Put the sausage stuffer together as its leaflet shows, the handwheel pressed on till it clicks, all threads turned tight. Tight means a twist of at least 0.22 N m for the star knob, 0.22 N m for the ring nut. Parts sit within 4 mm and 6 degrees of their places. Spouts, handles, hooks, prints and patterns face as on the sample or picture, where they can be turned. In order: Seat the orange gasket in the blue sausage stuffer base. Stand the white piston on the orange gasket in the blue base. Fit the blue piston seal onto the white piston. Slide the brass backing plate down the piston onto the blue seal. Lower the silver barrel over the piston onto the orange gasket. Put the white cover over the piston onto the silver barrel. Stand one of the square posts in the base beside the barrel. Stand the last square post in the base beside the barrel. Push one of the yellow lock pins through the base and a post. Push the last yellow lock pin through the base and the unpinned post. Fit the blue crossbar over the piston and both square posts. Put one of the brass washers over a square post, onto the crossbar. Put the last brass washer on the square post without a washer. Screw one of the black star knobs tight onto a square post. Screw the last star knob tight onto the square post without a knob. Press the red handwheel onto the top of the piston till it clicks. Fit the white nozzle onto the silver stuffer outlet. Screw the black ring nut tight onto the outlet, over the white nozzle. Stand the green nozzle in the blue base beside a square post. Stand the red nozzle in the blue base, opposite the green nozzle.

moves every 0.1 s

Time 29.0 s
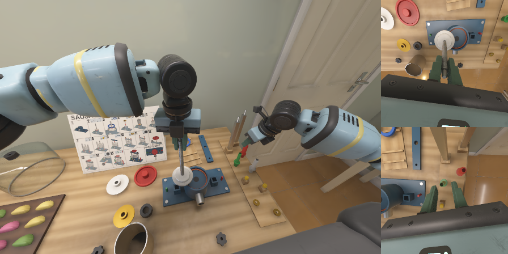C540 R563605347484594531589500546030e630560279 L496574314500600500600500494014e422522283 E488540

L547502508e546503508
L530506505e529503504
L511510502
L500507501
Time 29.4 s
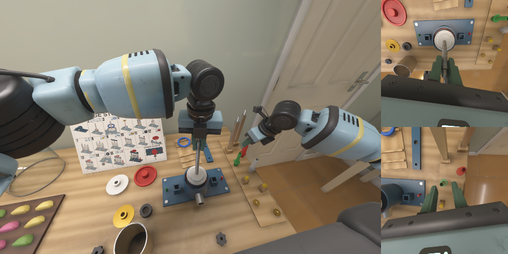C540 R563605347484594531589500546030e630560279 L507577316500600500600500494014e436523285 E488540

hold
hold
hold
L500502499
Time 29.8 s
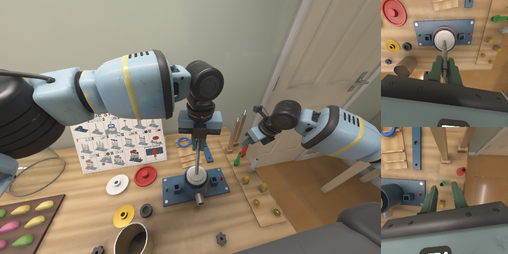C540 R563605347484594531589500546030e630560279 L506578316500600500600500494014e435523285 E488540

L500505499
L500507499
L500507500
L500507500
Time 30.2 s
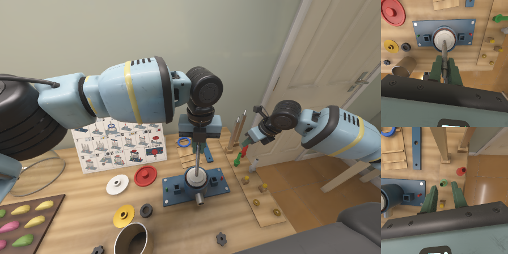C540 R563605347484594531589500546030e630560279 L507581316500600500600500494014e435525285 E488540

L500506500
hold
hold
hold
L500500499
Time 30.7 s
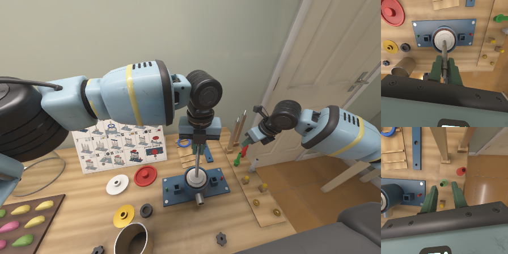C540 R563605347484594531589500546030e630560279 L507582316500600500600500494014e435526286 E488540

L499503499499500500500
L499504500
L499504500
L500505500
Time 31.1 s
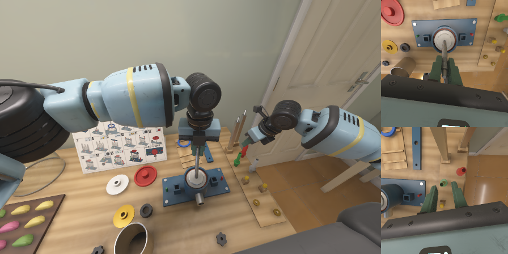C540 R563605347484594531589500546030e630560279 L506584316500600499600500494014e435527286 E488540

L500499500
hold
hold
hold
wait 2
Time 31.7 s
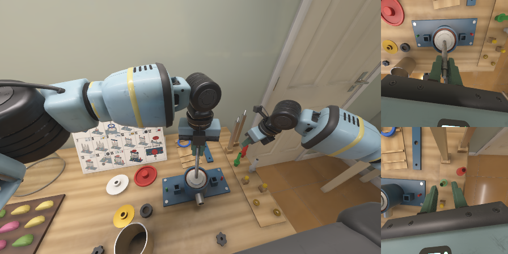C540 R563605347484594531589500546030e630560279 L506584316500600499600500494014e435527286 E488540

L500500499500500500516
hold
hold
hold
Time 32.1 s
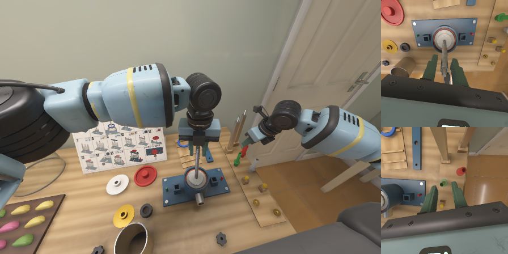C540 R563605347484594531589500546030e630560279 L506584316500600499600500494030e435527286 E488540

hold
hold
R491504499501500501500 L500493500
R480509498502500501500 L500484500
R466516499504500502500 L500475501
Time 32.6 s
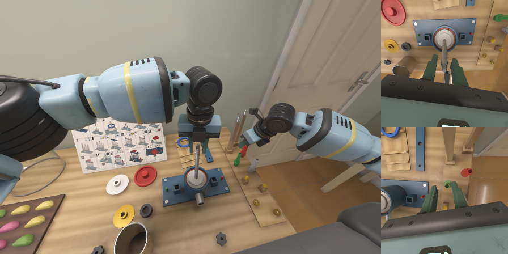C540 R557608346483593534589500546030e628562281 L506579316500600499600500494030e435525286 E488540

R454520502506500503500 L500470502
R448521511506500503500 L498474513502502500500
R448519522507500503500 L494482525505504499523
R450517530507500503500e479514514 L487496531507506497500e491499499
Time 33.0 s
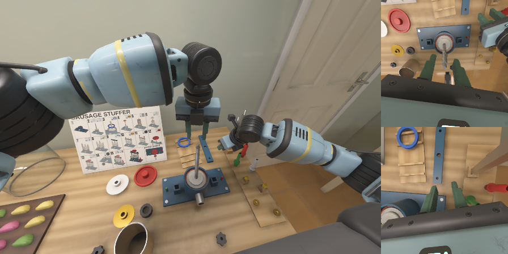C540 R535617353478588542589500546030e616572290 L504570323502600504599499490044e436521285 E488540

R450516534507500504500e458517524 L479508530508508496500e478504499
R451514539507500503500 L469522514509509496500
R454517540506500503500 L462534496510509496500
R458511544507500504500 L460533487510509496500
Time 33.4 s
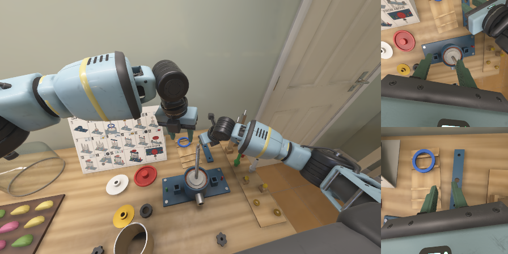C540 R514623369474582550589500546030e597579299 L491580327509598517597495476053e420525283 E488540

R460515545507500503500 L459537484509509496500
R464514545507500503500 L459537485509509496500e445521479
R468513541507500503500 L459537485509509496500e447520474
R477509530505500502500 L460536484509509496500e450522470
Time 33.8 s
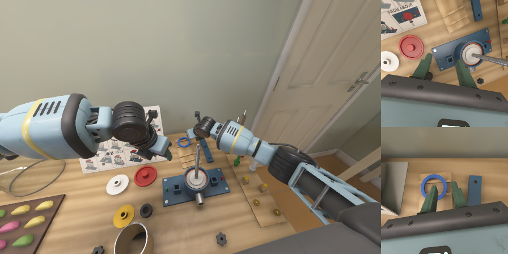C540 R499630387470576557589500546030e575582304 L473596320518594529592494462053e396535274 E488540

R487505519503500501500 L460536483509509496500e451525465
R495501510502500501500 L460535482510509496500e456525461
L461535480510509496500
L464534477509509496500
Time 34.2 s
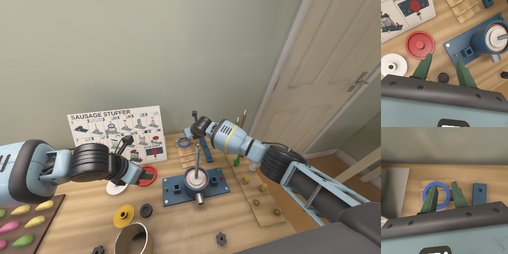C540 R496630390469575559589500546030e569582305 L456611312529587539586494449053e376546257 E488540

L466533474509508497500
L468532469509509497500
L470531466509509496500
L472529467509508496500
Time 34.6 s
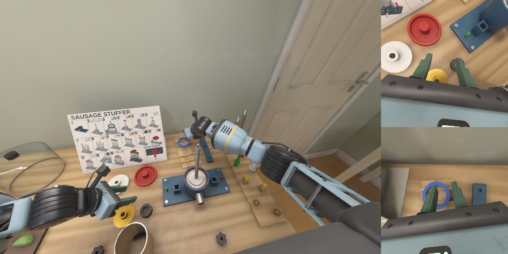C540 R496630390469575559589500546030e569582305 L442625299539579547578498438053e363554233 E488540

L475526470508507497500
L482519478505505498500
L490511487503503498500
L496505494
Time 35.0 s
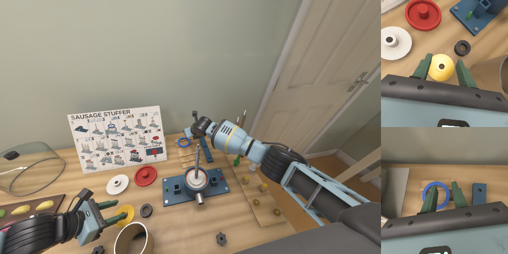C540 R496630390469575559589500546030e569582305 L435632290545574550574500433053e359556218 E488540

L498502498
hold
hold
R500508501
R500516502
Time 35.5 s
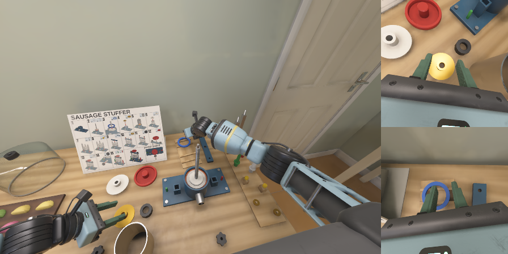C540 R496632391469575559589500546030e569582305 L435632290545574550574500433053e359556217 E488540

R500523501
R500524501
R500521500
R500514500
